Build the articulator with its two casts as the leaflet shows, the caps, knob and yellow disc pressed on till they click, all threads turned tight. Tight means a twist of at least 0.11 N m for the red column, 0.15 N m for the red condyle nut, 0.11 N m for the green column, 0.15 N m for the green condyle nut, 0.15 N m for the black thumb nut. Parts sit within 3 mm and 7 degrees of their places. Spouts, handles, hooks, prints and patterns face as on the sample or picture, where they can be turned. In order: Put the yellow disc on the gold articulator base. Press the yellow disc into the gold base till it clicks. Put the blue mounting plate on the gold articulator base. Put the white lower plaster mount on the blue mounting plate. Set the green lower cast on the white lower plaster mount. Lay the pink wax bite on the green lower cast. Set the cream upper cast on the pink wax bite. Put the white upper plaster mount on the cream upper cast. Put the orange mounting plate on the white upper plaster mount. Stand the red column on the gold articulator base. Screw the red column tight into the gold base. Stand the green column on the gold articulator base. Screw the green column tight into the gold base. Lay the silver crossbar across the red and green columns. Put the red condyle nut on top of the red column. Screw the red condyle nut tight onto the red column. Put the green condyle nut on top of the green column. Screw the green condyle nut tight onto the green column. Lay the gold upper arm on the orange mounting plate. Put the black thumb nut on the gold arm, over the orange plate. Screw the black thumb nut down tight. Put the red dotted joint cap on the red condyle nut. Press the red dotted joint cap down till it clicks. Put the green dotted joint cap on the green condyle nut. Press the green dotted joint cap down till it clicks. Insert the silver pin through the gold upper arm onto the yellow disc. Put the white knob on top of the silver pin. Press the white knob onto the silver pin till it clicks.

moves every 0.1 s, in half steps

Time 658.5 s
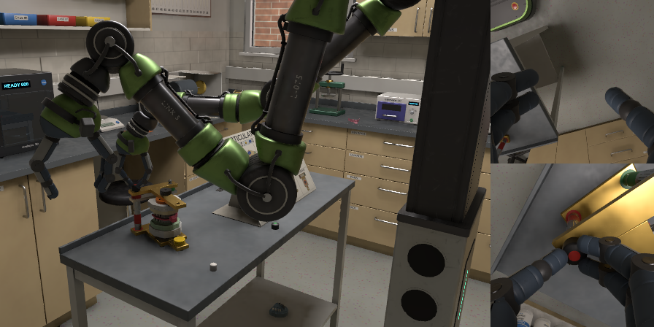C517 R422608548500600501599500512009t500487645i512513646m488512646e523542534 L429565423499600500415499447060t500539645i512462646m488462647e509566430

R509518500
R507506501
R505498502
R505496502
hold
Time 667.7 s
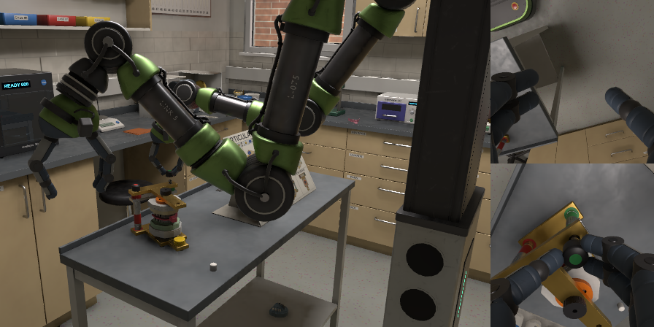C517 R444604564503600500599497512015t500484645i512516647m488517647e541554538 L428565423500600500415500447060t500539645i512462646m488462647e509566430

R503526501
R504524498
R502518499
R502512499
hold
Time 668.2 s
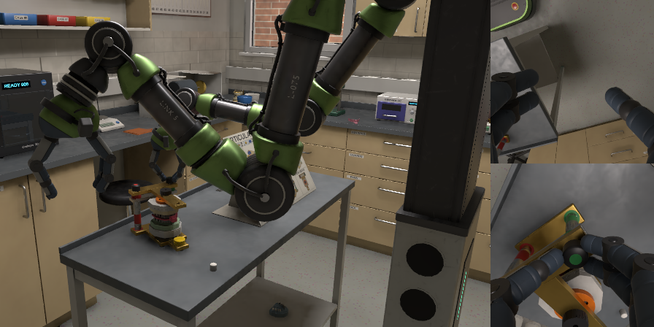C517 R444609564503600500599497512015t500484645i512516647m488517647e541554537 L428565423500600500415500447060t500539645i512462646m488462647e509566430

R503502501t500507498i500492497m500492497
hold
hold
R503500501t500503499i500497499m500496499
R503498501t500500499i500501500m500501500
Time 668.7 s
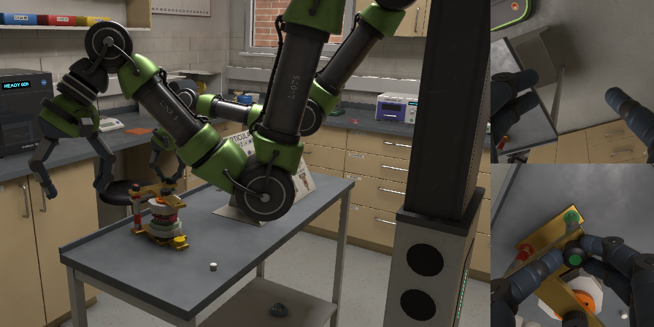C517 R444609564503600500599497512016t500484646i512516647m488517647e541554537 L428565423500600500415500447060t500539645i512462646m488462647e509566430

R504490500t500499499i500502500m500502500
R504484500501500502500t500498500i500503500m500503500
R504482500t500497500i500504500m500504500
Rt500497500
R504492498t500497500m500501500
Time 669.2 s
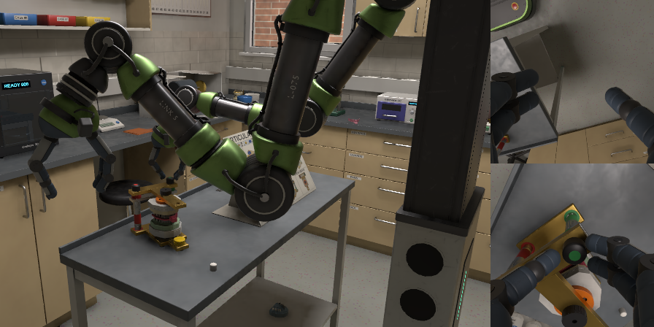C517 R444606564502600500599498512024t500480645i512521647m488521647e542555537 L428565423500600500415500447060t500539645i512462646m488462647e509566430

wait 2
R503498501
Ri500499500
hold
Rt500504501i500494500m500494500
R503500501
Rt500505500i500494500m500494500
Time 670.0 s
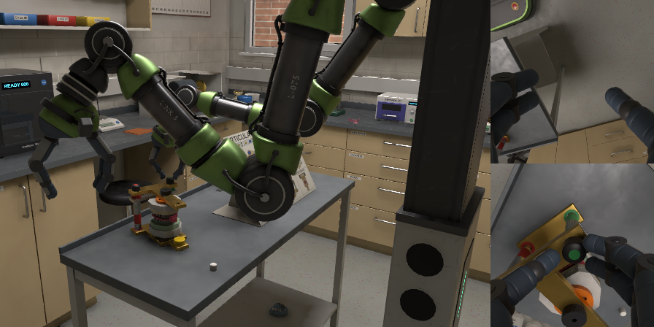C517 R444606564502600500599498512019t500481646i512517647m488517647e542555537 L428565423500600500415500447060t500539645i512462646m488462647e509566430

Rt500506500i500494500m500494500
Rt500506500i500494500m500494500
R504500498t500506500i500494500m500494500
Rt500501499i500494499m500499499
R504504498t500505498i500496498m500495498
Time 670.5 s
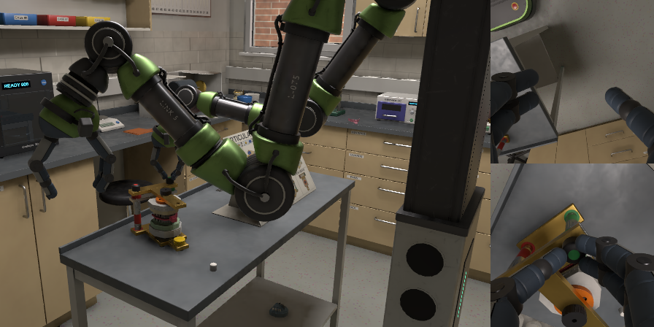C517 R444606564502600500599498512009t500486646i512511648m488513648e542555537 L428565423500600500415500447060t500539645i512462646m488462647e509566430

R504508500t500507497i500495497m500494497
R504512500
R506518499
R508524498
R511530499i500494498
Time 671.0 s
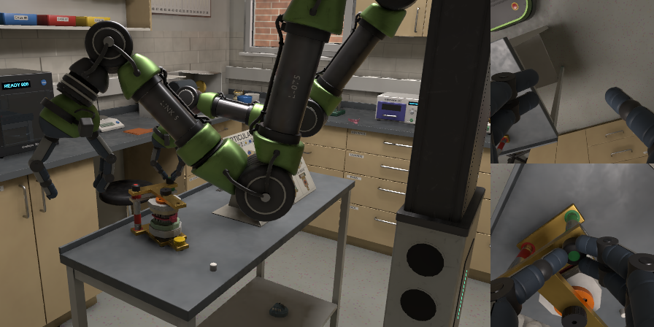C517 R444607564501600501599499512008t500487645i512512647m488513647e542555537 L429565423500600500415500447060t500539645i512462646m488462647e509566430

R511536499
R513540498
R513542498
R513544498
hold
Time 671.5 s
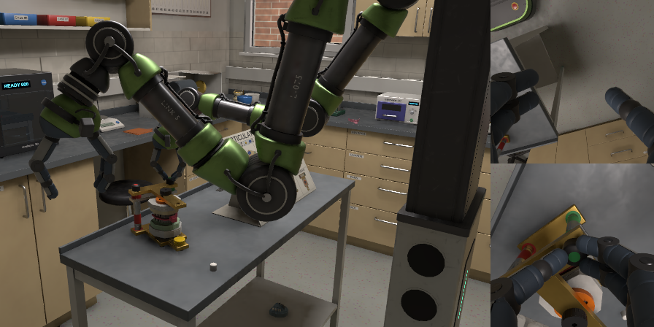C517 R444608564500600501599500512009t500487645i512512646m488513646e542555537 L429565423499600500415500447060t500539645i512462646m488462647e509566430

R513536498
R510526498
R506514499
R504502500
R504498500
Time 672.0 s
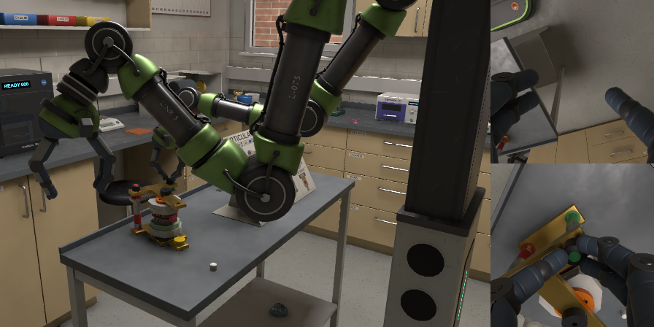C517 R444607564501600500599499512008t500488645i512512647m488513646e542555537 L429565423500600500415500447060t500539645i512462646m488462647e508566430

R504498500
hold
hold
R504498498t500504499i500495499m500495499
R504496498t500502500i500499500m500498500
R504494498t500499500i500501500m500501500
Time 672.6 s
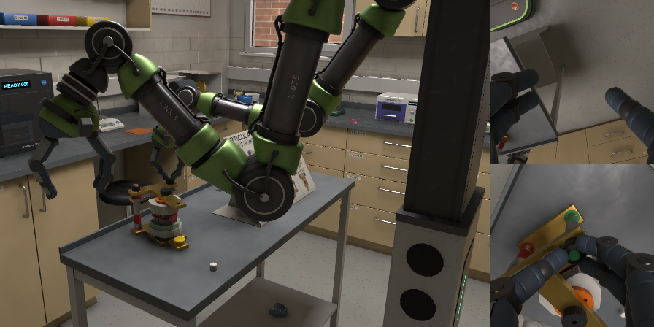C517 R444607564502600500599498512008t500487645i512512647m488513647e542555537 L428565423500600500415500447060t500539645i512462646m488462647e509566430

R502492499t500498500i500503500m500503500
R503492501t500497499i500504499m500504499
R503488501t500495500i500505500m500505500
R505480506500502500500t500488500i500512500m500511500
R510472517500504500500t500488500i500512500m500511500
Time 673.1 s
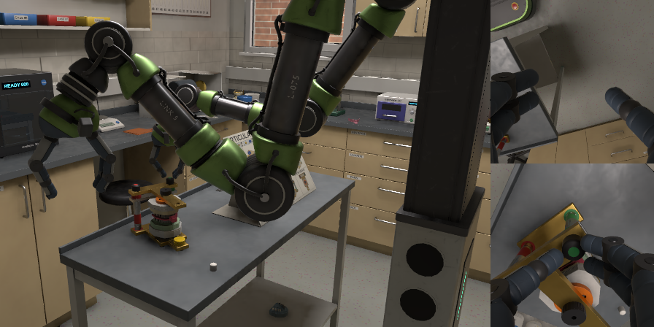C517 R444605564502600500599498512020t500481645i512518647m488519647e542555537 L428565423500600500415500447060t500539645i512462646m488462647e509566430

R522468547501512502500
R538472580501518502500
R552480610501526502500m500501500
R563490627500530500500
R566496639500532500500
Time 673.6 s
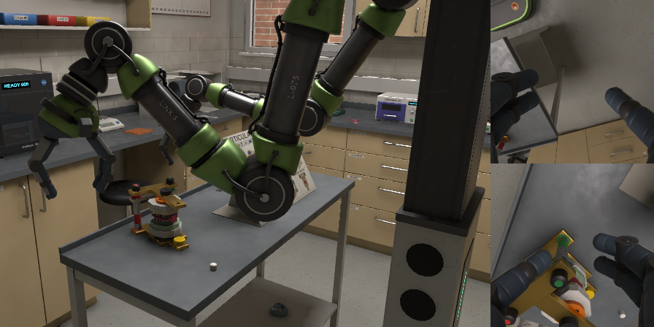C517 R452600581501600500600499498038t500473645i512527647m488527647e545555542 L428565423500600500415500447060t500539645i512462646m488462647e509566430

R567502641500534500500
R567504641500534500500
R567506641500534500500
R567506641500534500500
R566508639502534499500
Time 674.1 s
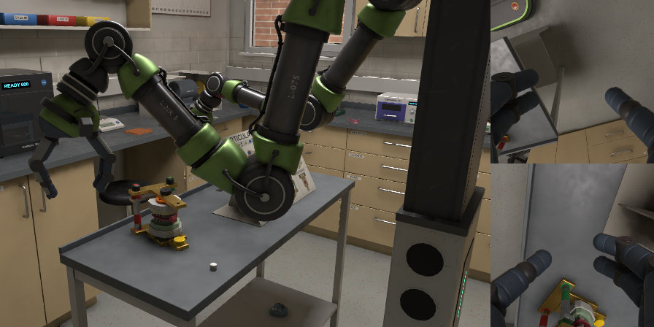C517 R465601611501600499596498473038t500472645i512527647m488527647e549553553 L428565423500600500415500447060t500539645i512462646m488462647e509566430

R566510639502534499500
R567512636502532499500
R563512627502530499500
R555514611502526499500
R542514584502520499500
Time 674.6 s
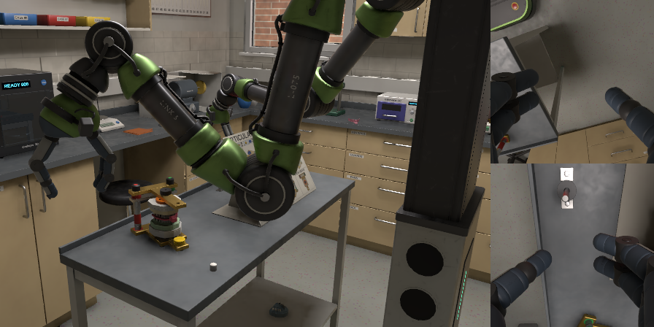C517 R478604640502600499588498452038t500472645i512527647m488527647e549547566 L429565423500600500415500447060t500539645i512462646m488462647e509566430

R528510555500514500500
R516504528
hold
hold
hold
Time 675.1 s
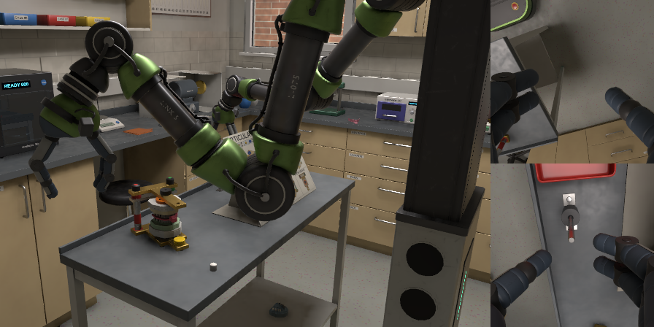C517 R482605647502600498584498446038t500472645i512527647m488527647e549544570 L429565423500600500415500447060t500539645i512462646m488462647e509566430

hold
hold
hold
R500498496
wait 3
R502498499
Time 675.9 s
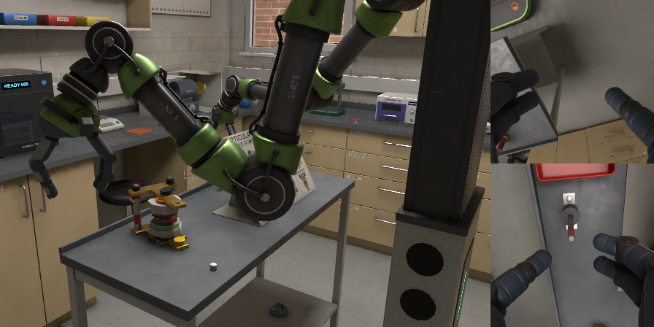C517 R481605647502600499584498446038t500472645i512527647m488527647e549545570 L429565423500600500415500447060t500539645i512462646m488462647e509566430

hold
R502500499t500503501i500495500m500495500
R501504497502502499500t500504501i500494500
R501510497t500505500m500494500
R500524496i500498500m500498500
R501534497501502502500t500506498i500496499m500496499
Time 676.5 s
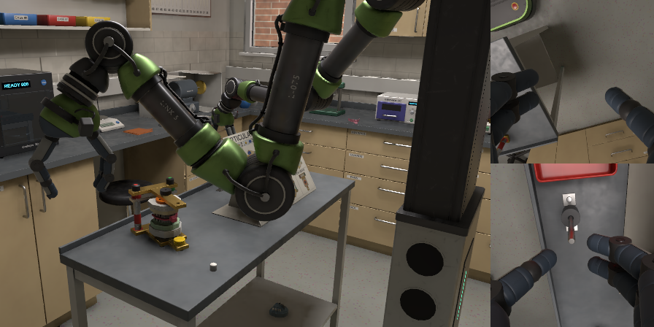C517 R481608647502600499584498446027t500477645i512522647m488521647e549545570 L429565423500600500415500447060t500539645i512462646m488462647e509566430

R501540497t500503500i500497500m500498500
R502538499t500506498i500495498m500495498
R502530499t500500501i500499500m500499500
R502520499
hold
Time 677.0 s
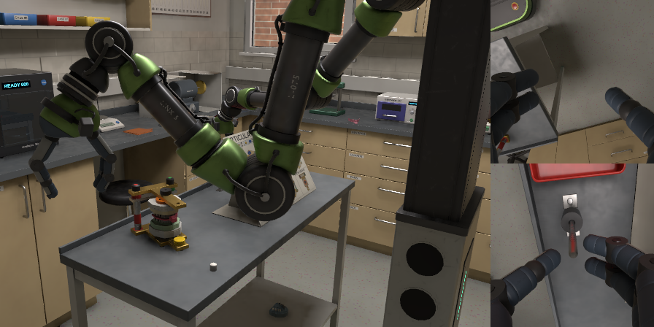C517 R481615647501600499584498445021t500480645i512519646m488519646e548544571 L429565423500600500415500447060t500539645i512462646m488462647e509566430

hold
hold
Rt500505500i500496500m500497500
R503498496m500496500
Rt500506500i500495500m500496500
Rt500506500i500495500m500496500
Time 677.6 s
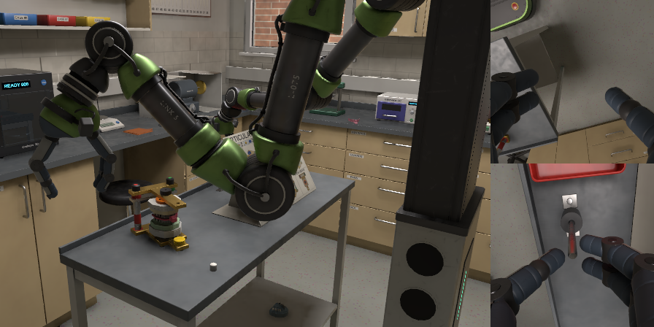C517 R481615647501600499584499445014t500485646i512515646m488516646e548544570 L429565423500600500415500447060t500539645i512462646m488462647e509566430

Rt500505500i500495500m500496500
Rt500506500i500495500m500496500
Rt500506500i500495500m500495500
Rt500505500i500495500m500495500
Rt500500499i500500499m500495500
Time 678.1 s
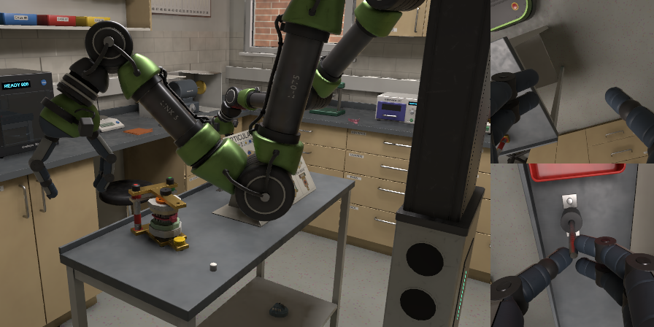C517 R481615647501600499584499445001t500492646i512510647m488509646e548544570 L429565423500600500415500447060t500539645i512462646m488462647e509566430

Rt500499499i500500499m500495500
Rt500503499i500498499m500500499
Rt500507498i500495499m500499499
Rt500510497i500492498m500497498
Rt500510496i500491497m500495498
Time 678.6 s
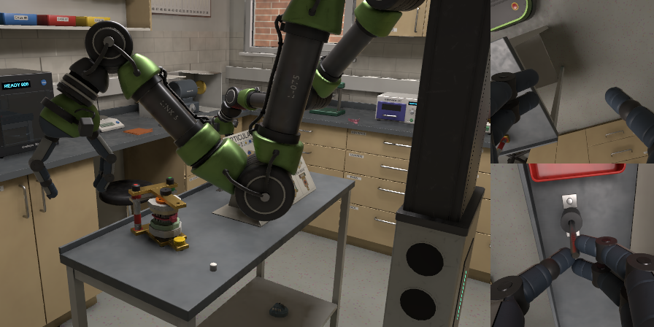C517 R481615647501600499584499445000t500494645i512511647m488506645e548544570 L429565423500600500415500447060t500539645i512462646m488462647e509566430

Rt500508496i500490496
Rt500507497i500489496m500497499
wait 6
R504496498
R504492498
R504486498
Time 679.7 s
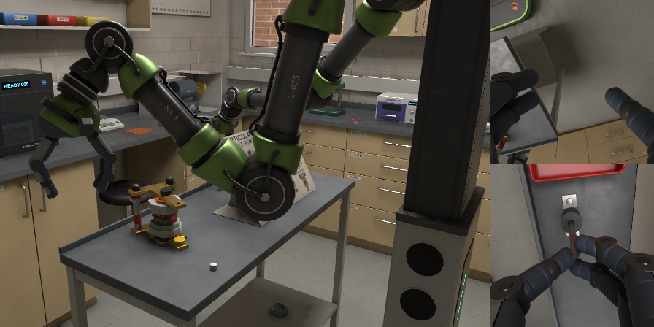C517 R481615647501600499584499445000t500494645i512511647m488504645e549544570 L429565423500600500415500447060t500539645i512462646m488462647e509566430

R501480497
R501476497
R501472497
R502470499
R502468499
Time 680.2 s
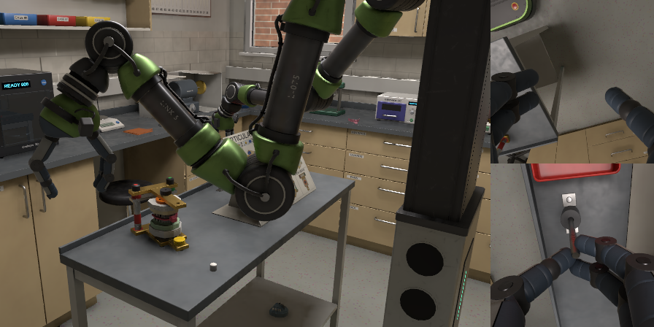C517 R481611647501600499584498445000t500494645i512511647m488504645e549545570 L429565423500600500415500447060t500539645i512462646m488462647e509566430

R500462496
R500452487500496500500
R492446455500488500500
R486444420500478500500
R481450390500470500500
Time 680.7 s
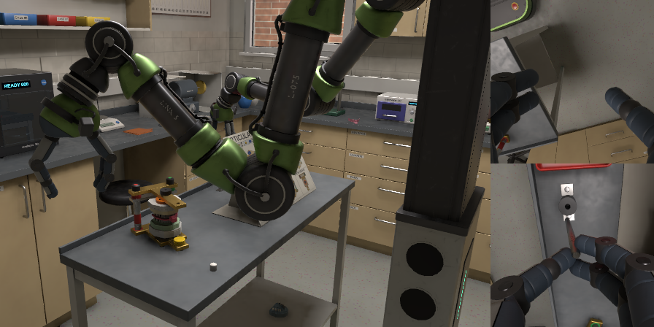C517 R480601641501600500587499450000t500494645i512511647m488504645e550548565 L429565423500600500415499447060t500539645i512462646m488462647e509566430

R477454376501466502500
R476460370500464500500
R475464368500462500500
R475468368498462501500
R475470368498462501500
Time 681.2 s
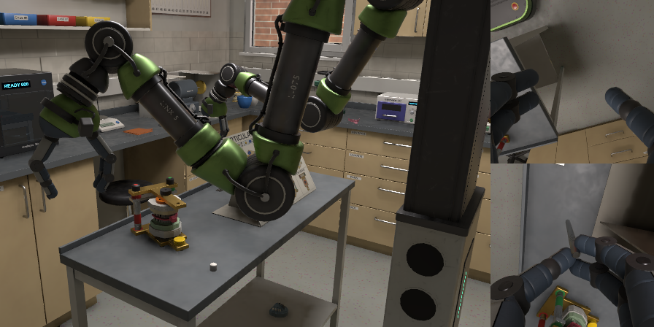C517 R474593614501600501597500474000t500494645i512511647m488504645e554556552 L429565423500600500415500447060t500539645i512462646m488462647e509566430

R475470368498462501500
R475470368497462499500
R475470368499462498500
R475470368499462498500
R475470368498462501500
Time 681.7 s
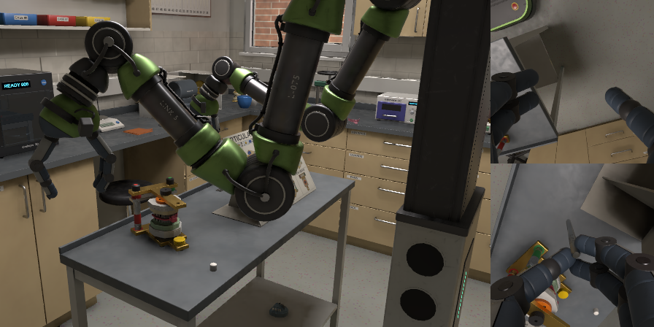C517 R469586586501600501600499502000t500494645i512511647m488504645e555560542 L428565423500600500415500447060t500539645i512462646m488462647e509566430

R477470367498464501500
R477472367498464501500t500506497i500489495
R477470367499462498500
R478472369499462498500
R476472370499462498500
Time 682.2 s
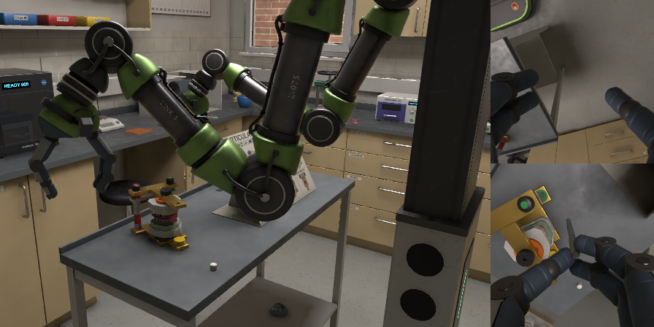C517 R463581557501600501596499530000t500494645i512510647m488504645e553560534 L428565423500600500415500447060t500539645i512462646m488462647e509566430

R475474368499462498500
R476474370499462498500
R479478377498466496500
R483482391498470496500
R487488417499476498500
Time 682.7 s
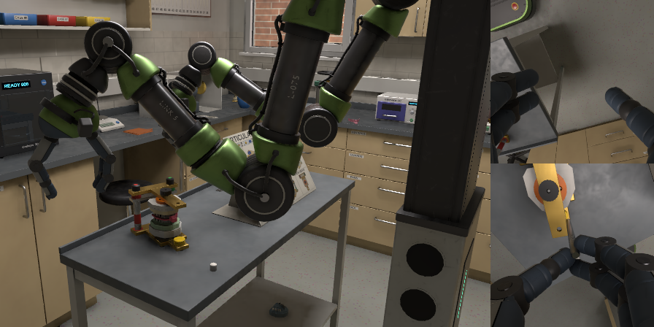C517 R458576531503600502584497553000t500494645i512510647m488504645e547559527 L428565423500600500415500447060t500539645i512462646m488462647e509566430

R492494446499484498500
R498498472
R502498490500496500500
hold
hold
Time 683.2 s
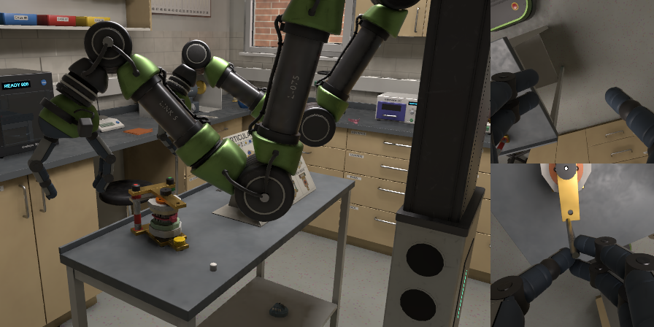C517 R456575523504600502580496560000t500494645i512510647m488504645e545558525 L428565423500600500415500447060t500539645i512462646m488462647e509566430

hold
hold
hold
hold
R504498503
hold
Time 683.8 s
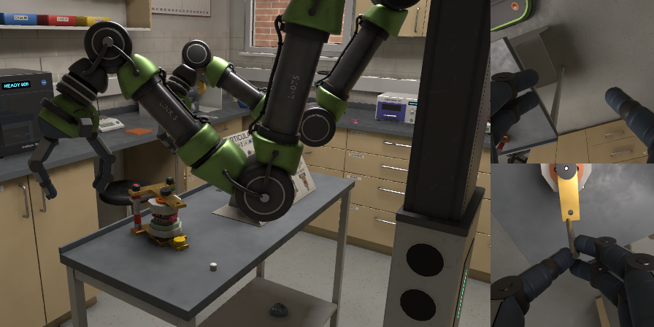C517 R456575523504600502580496560000t500494645i512510647m488504645e545558525 L428565423500600500415500447060t500539645i512462646m488462647e509566430

hold
hold
R503502501502500499500
R503508501504500500500
R503518501506500499500
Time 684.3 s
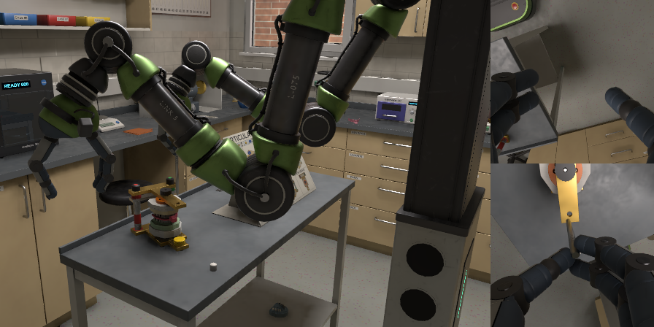C517 R456576524504600504580495560000t500494645i512510647m488504645e545558525 L428565423500600500415500447060t500539645i512462646m488462647e509566430

R504526500508500498500
R504530500
R505530502
R504524503
R503516501
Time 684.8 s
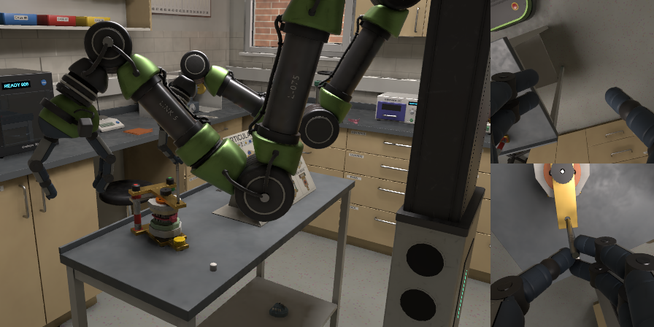C517 R456582524505600507580492559000t500494645i512510647m488504645e547559524 L428565423500600500415500447060t500539645i512462646m488462647e509566430

R503508501
hold
Rt500506498i500488495
hold
hold
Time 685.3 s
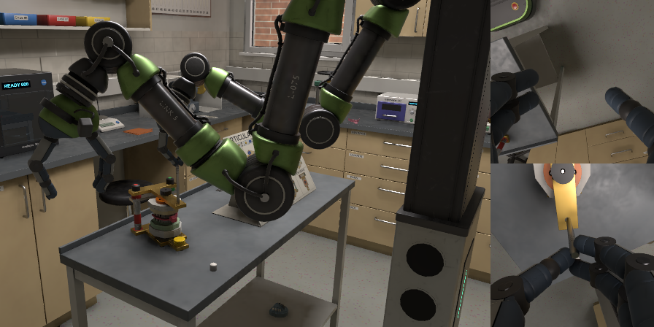C517 R456583524505600507580492559000t500494646i512510647m488504645e548559524 L428565423500600500415500447060t500539645i512462646m488462647e509566430

R503506501
R503516501
R504532500
R504546500
R504558500
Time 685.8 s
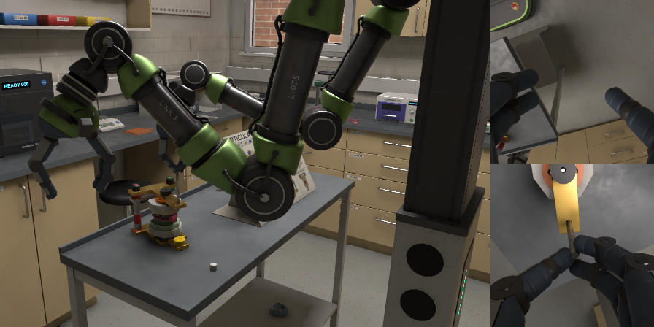C517 R456589524505600507580492559000t500494646i512510647m488504645e549560524 L428565423500600500415500447060t500539645i512462646m488462647e509566430

R504564500502500499500
R503566501
R503564501
R503562501
R503554501
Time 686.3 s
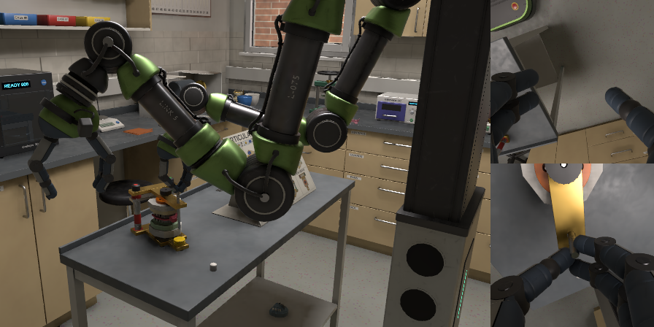C517 R456603524505600507580491559000t500494646i512510647m488504645e552561524 L428565423500600500415500447060t500539645i512462646m488462647e509566430

R504540500
R504526500
hold
R503504501
hold
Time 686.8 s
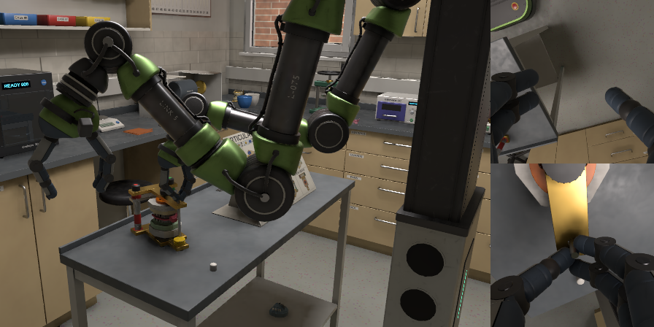C517 R456608524505600507580491559000t500494646i512510647m488504645e553561524 L428565423500600500415500447060t500539645i512462646m488462647e509566430

hold
hold
R503498501496500502500
R504498503493500503500
R504500503
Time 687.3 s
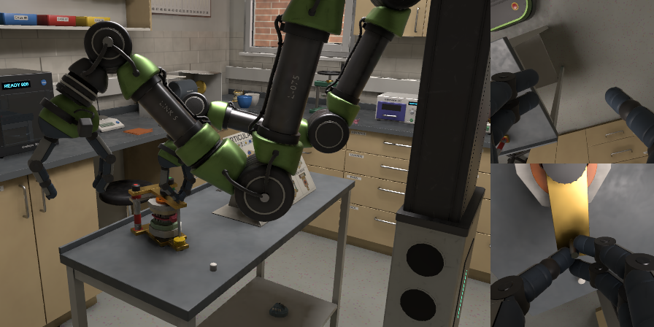C517 R456608524504600505580494560000t500494646i512510647m488504645e554562524 L428565423500600500415500447060t500539645i512462646m488462647e509566430

hold
R503502501
R503504501
R503504501
R504504500
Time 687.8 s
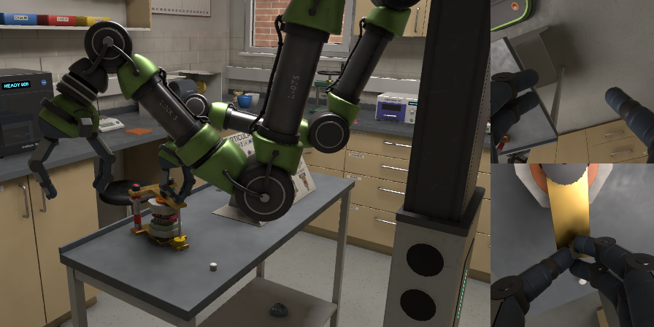C517 R456609524504600504580494560000t500494646i512510647m488504645e554562524 L428565423500600500415500447060t500539645i512462646m488462647e509566430

hold
hold
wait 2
R503496501
R503494501
R502492499501500502500
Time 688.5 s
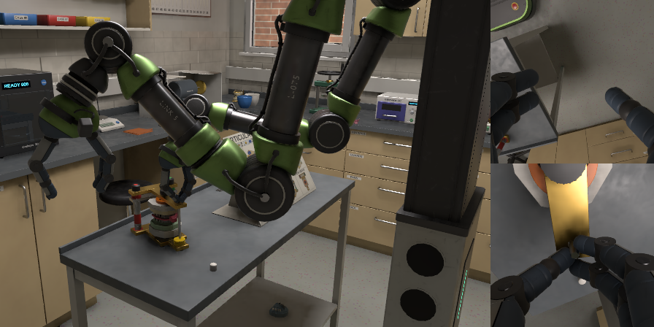C517 R457609524504600504580494560000t500494646i512510647m488504645e554562524 L428565423500600500415500447060t500539645i512462646m488462647e509566430

R502494499502500504500
R504496498503500505500
R505498497503500505500
R504500498
R504502498
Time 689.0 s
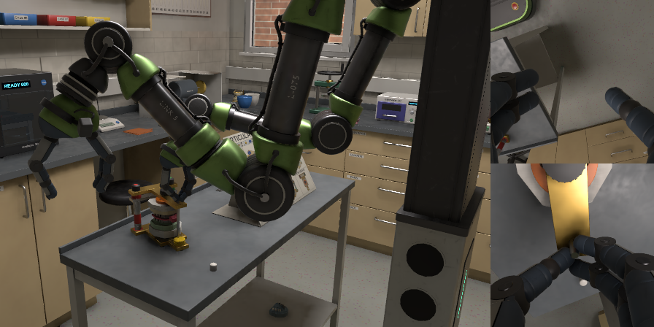C517 R457608524501600506580496560000t500494646i512510647m488504645e556562524 L428565423500600500415500447060t500539645i512462646m488462647e509566430

R503502501
R503504501
hold
hold
hold
Rt500503499i500494498m500499500
